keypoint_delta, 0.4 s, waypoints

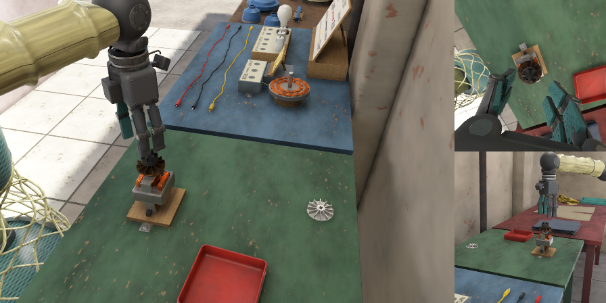R -161 407 553, -1 100 -1, 61 0 -79, 59. Camera 1389, 0 63 78, 100 0 0

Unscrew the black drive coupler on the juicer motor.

R506550510497501504502501497
